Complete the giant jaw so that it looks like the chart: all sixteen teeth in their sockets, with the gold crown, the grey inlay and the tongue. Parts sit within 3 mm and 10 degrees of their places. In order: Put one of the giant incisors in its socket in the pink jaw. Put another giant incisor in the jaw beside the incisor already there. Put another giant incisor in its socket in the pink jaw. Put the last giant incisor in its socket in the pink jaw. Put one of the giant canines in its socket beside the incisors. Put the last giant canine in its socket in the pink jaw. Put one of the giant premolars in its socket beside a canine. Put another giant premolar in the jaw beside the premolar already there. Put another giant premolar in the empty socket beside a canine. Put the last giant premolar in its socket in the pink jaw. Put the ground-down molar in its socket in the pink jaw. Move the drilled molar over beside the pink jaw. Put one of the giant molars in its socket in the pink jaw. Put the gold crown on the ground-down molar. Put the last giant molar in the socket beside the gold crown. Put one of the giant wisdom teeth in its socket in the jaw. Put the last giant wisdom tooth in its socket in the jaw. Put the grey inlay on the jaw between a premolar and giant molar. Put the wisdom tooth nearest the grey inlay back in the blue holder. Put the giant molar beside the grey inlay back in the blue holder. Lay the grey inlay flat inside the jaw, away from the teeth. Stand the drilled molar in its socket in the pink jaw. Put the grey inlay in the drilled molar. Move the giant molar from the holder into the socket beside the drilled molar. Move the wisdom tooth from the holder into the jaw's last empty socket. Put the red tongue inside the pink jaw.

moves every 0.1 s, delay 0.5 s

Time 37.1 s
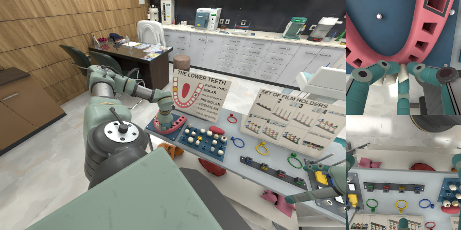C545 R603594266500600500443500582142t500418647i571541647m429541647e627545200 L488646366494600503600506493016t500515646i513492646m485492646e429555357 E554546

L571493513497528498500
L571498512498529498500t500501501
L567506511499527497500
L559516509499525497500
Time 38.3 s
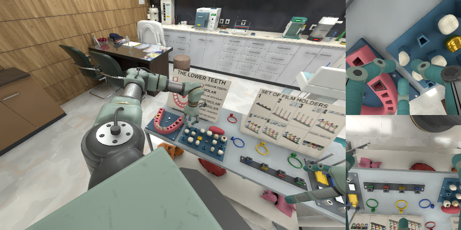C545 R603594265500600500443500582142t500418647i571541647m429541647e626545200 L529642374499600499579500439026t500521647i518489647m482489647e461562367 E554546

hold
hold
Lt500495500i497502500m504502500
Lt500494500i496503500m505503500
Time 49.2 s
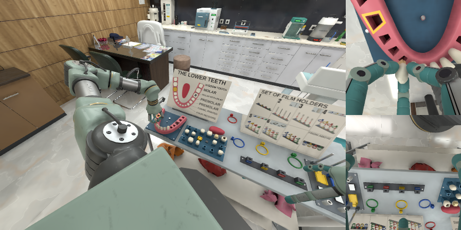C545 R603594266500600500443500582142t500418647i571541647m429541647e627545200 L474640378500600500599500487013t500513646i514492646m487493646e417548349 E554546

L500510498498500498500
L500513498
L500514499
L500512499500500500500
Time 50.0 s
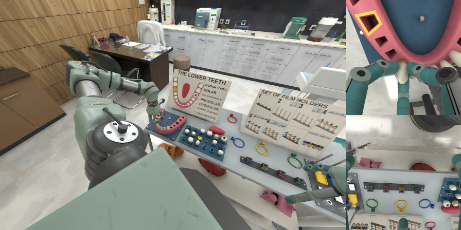C545 R603594266500600500443500582142t500418647i571541647m429541647e627545200 L474643377503600498599497487013t500513646i514492646m487493646e418548350 E554546

hold
hold
hold
hold
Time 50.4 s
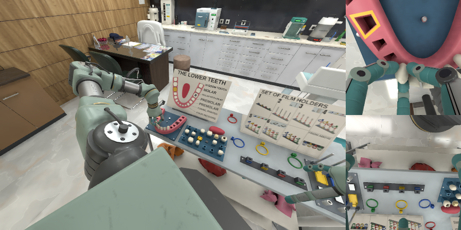C545 R603594266500600500443500582142t500418647i571541647m429541647e627545200 L474646377503600498599497487013t500513646i514492646m487493646e419549351 E554546

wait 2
Lt500495498i494504497m507503497
L500497499t500500499i499500500m501500500
Lt500502500i501499500m499499500
L500493499t500503500i502499500m498499500
L501477498t500504500i503498499m497498499
L505460497500502500500t500506500i505497500m495497500e491495494
L523453491501509500500t500505500e499498499
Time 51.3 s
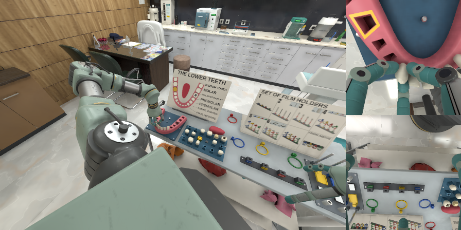C545 R603594266500600500443500582142t500418647i571541647m429541647e627545200 L474647377503600498599497487013t500513646i514492646m487493646e420549351 E554546

L543458484501518500500t500504501i502499501e514506510
L563472478502526500500
L574485475502531501500
L578494473501533501500t500501500m499500500
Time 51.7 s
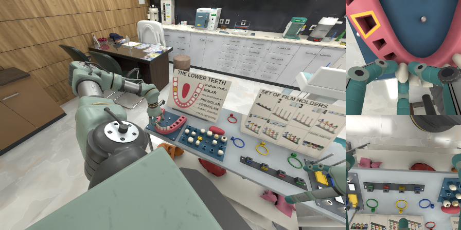C545 R603594266500600500443500582142t500418647i571541647m429541647e627545200 L474645377503600498599497487019t500517646i516491646m485491646e419549351 E554546

L580497473501533501500
L580498472501533501500e572521530
L579499472501533501500e577519526
L577504472502533500500e580516521
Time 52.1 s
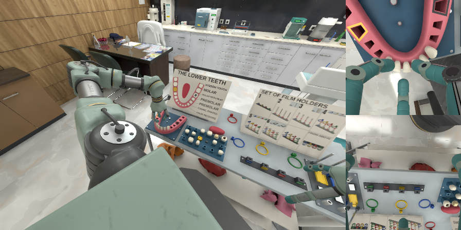C545 R603594266500600500443500582142t500418647i571541647m429541647e627545200 L484632374503600498596497473029t500522647i520489646m481489646e421549352 E554546

L571513474501530500500
L554529480501523500500
L534541487501514500500
L515546493
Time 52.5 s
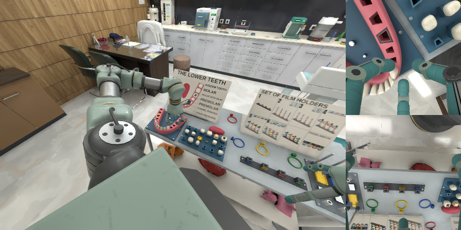C545 R603594266500600500443500582142t500418647i571541647m429541647e626545200 L508631366501600499581498442030t500523647i520489646m480489646e439556361 E554546

L504541497
L500527499
hold
hold
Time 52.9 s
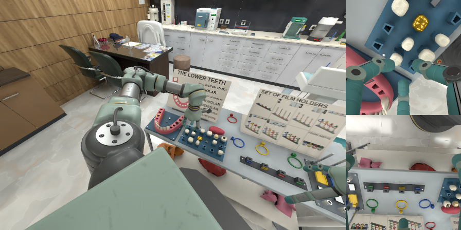C545 R603594265500600500443500582142t500418647i571541647m429541647e626545200 L531634359500600500558500419030t500523647i519489646m480489646e462562367 E554546

hold
hold
hold
Lt500496500i497502500m504502500
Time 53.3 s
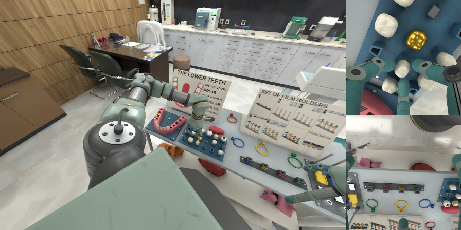C545 R602594265500600500443500582142t500418647i571541647m429541647e626545200 L534648357500600500553500415030t500523647i519489646m480489646e467568366 E554546

Lt500495500i496502500
Lt500495500i496502500m504502500
Lt500495500i496502500m504502500
Lt500495500i496503500m505502500
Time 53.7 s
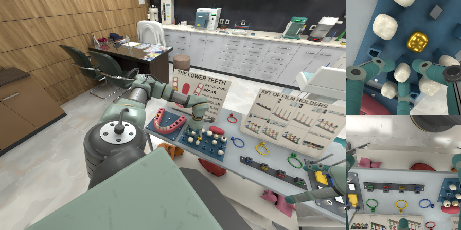C545 R603594266500600500443500582142t500418647i571541647m429541647e626545200 L535649357500600500553500416030t500523647i519489646m480489646e468569366 E554546

Lt500498499i497502499m503502499
Lt500495497i492505496m508505496
Lt500491495i487507492m513508492
L499496498t500489495i486508492m514508492
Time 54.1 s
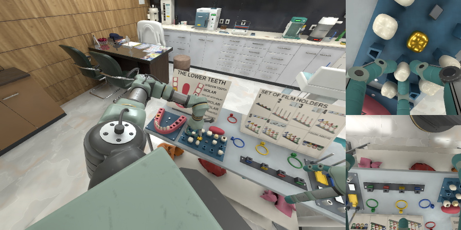C545 R603594266500600500443500582142t500418647i571541647m429541647e626545200 L535649357500600500554500416021t500518647i516491647m483491647e468569366 E554546

L500481498i487507493
L498464499
L487448504500498500500
L472444510500494500500
L452456519500490500500
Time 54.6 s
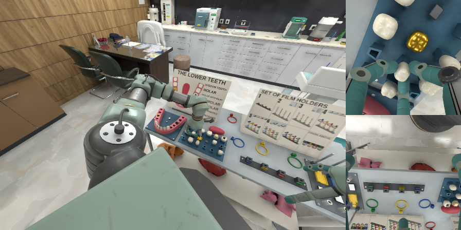C545 R603594266500600500443500582142t500418647i571541647m429541647e626545200 L534649357500600500554500416018t500517646i514492646m485492646e468569366 E554546

L437473525500486500500
L426488529499484500500
L422495531499483500500
L421498532500482501500
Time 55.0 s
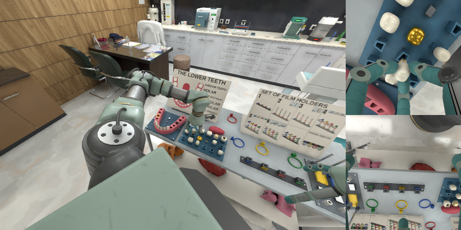C545 R602594266500600500443500582142t500418647i571541647m429541647e626545200 L533639358500600500554500416018t500517646i514492646m485492646e466565367 E554546

L422498532500482501500
L423499531500483501500
L426500529500484501500
L434507526500485500500
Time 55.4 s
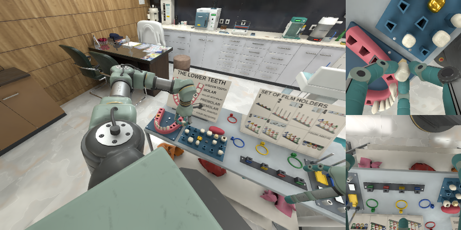C545 R603594266500600500443500582142t500418647i571541647m429541647e626545200 L515631366501600500565500424018t500517646i514492646m485492646e448558365 E554546

L446515521501488500500
L464523514501492500500
L479525507
L491519502
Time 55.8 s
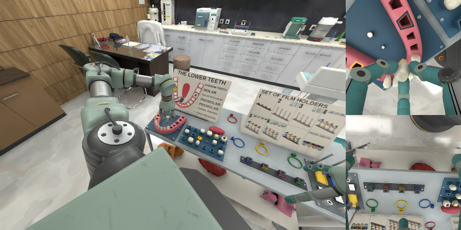C545 R603594266500600500443500582142t500418647i571541647m429541647e627545200 L491631376500600499579500438018t500517646i514492646m485492646e428552357 E554546

hold
L499503499500499500500
hold
hold
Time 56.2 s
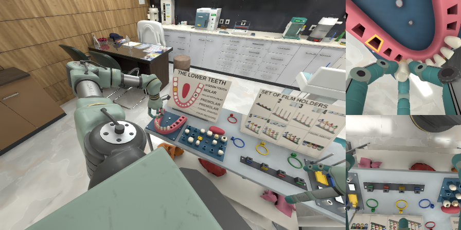C545 R603594266500600500443500582142t500418647i571541647m429541647e627545200 L475636383500600500586500448018t500517646i514492646m485492646e419548350 E554546

hold
L500500499500503500500
L500501499499505500500i488508493m514506493
L500505498
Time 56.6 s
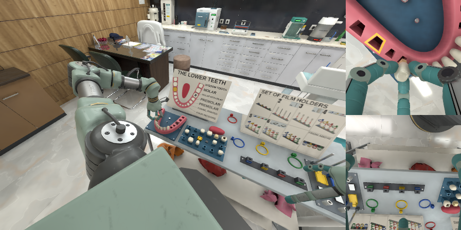C545 R603594265500600500443500582142t500418647i571541647m429541647e627545200 L473640384500600500586500449018t500517646i514492646m485492646e419549351 E554546

L500509498
L500512498
L500513499500501500500
L500511499
L500509499
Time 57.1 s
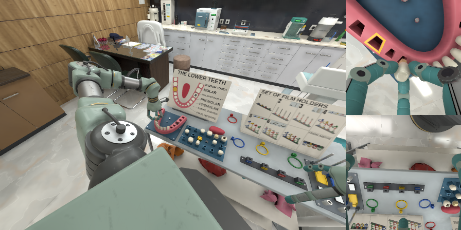C545 R603594266500600500443500582142t500418647i571541647m429541647e627545200 L473640384500600500585500448018t500517646i514492646m485492646e419549351 E554546

hold
L500502498501500500500
hold
hold
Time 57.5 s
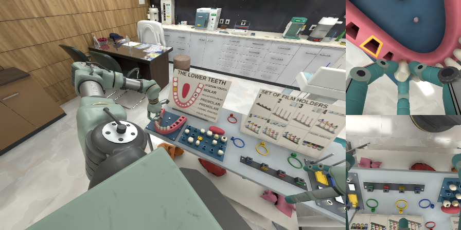C545 R603594266500600500443500582142t500418647i571541647m429541647e627545200 L473644383500600499584499446018t500517646i515492646m485492646e421550352 E554546

hold
hold
L500498499t500495498i494504497m507504497
L500497499t500501500i499500500m501500500
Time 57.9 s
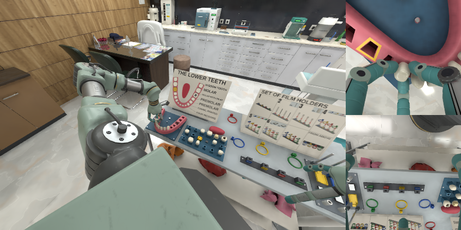C545 R603594266500600500443500582142t500418647i571541647m429541647e627545200 L473646384500600499584499445018t500517646i514492646m485492646e422551352 E554546

L500496499t500502500i501499500m499499500
L500493499t500503500i502499500m498499500
L502478498t500503500i503499500m497498500
L507463495500501500500t500503500i503499500
L527458486500504500500m498499500
L548463476500507500500
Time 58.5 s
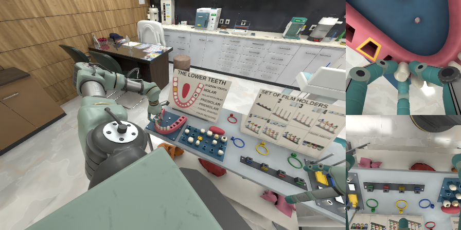C545 R603594266500600500443500582142t500418647i571541647m429541647e627545200 L473646383500600499584500445020t500518647i515491647m484491647e422551352 E554546

L568476467500509500500t500501500i501499500
L578487463500510500500
L582495462500511500500e558521531
L583498461500511500500e566520530
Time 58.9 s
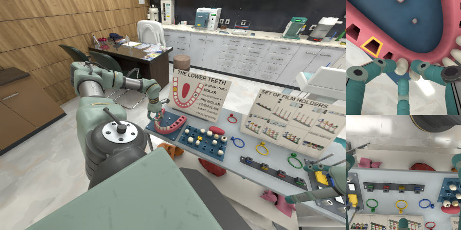C545 R603594265500600500443500582142t500418647i571541647m429541647e627545200 L474640383500600499584500445027t500521647i518490647m481489647e420550351 E554546

L583498461500512500500e574517528
L582497460501512500500
L582498460501512500500
L582498460501511499500
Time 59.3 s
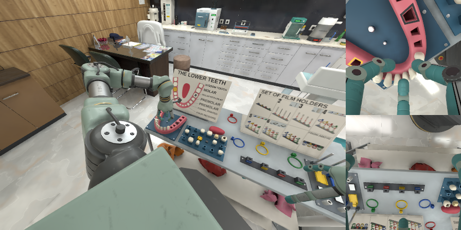C545 R603594266500600500443500582142t500418647i571541647m429541647e627545200 L494633374500600499578500438029t500522647i519489647m481489647e427552356 E554546

L583498460500511499500
L582499460500511499500
L581502461500511499500
L575509463500510500500
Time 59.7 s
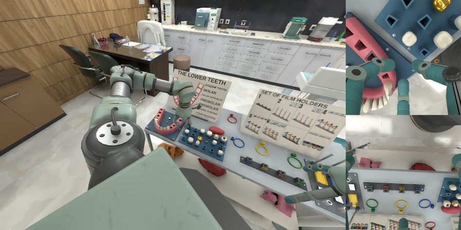C545 R603595265500600500443500582142t500418647i571541647m429541647e627545200 L519633362499600499570500428029t500522647i520489647m481489647e448558364 E554546

L559523471500508500500
L539535480501506500500
L519541489
L506538495
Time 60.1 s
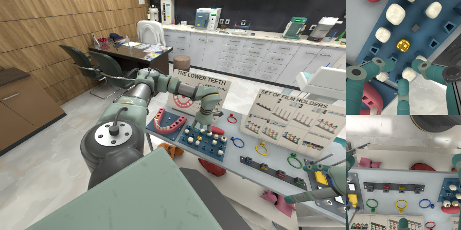C545 R603595266500600500443500582142t500418647i571541647m429541647e626545200 L545633350500600500561500421029t500522647i520489647m481489647e474563368 E554546

L501525498
L499513499500500499500
L499504499
hold
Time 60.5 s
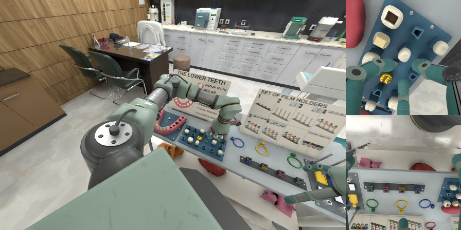C545 R602595266500600500443500582142t500418647i571541647m429541647e626545200 L563640342499600500554500416029t500522647i520489647m481489647e496567364 E554546

hold
hold
hold
hold
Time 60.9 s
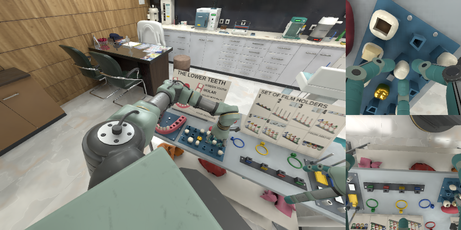C545 R602595265500600500443500582142t500418647i571541647m429541647e626545200 L564649341499600500553500415029t500522647i520489647m481489647e499573362 E554546

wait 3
Lt500495500i495503500m505503500
hold
Lt500495500m505503500
Lt500495500i495503500
Lt500498499i497502498m504502498
L499499500t500495497i491505495m509505495
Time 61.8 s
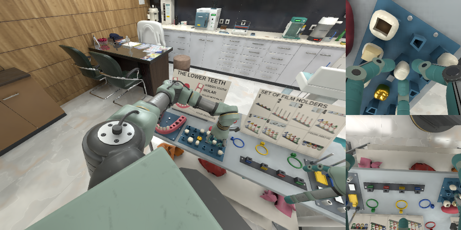C545 R602595265500600500443500582142t500418647i571541647m429541647e626545200 L564649341500600500553500415029t500522647i520489647m481489647e498573362 E554546

Lt500491495i487507492m514508492
Lt500489495i485508492m515508492
L499489499
L499472499
L490456504500499500500
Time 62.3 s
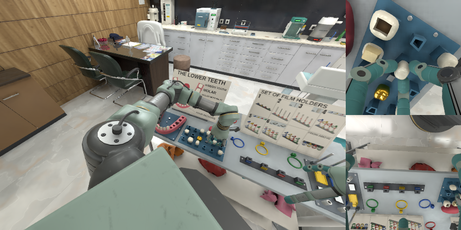C545 R602595266500600500443500582142t500418647i571541647m429541647e626545200 L564649341500600500553500415020t500517647i516491648m484491648e498573362 E554546

L474449512500497500500
L453456523500495500500
L436471532500493500500
L425486537500493500500
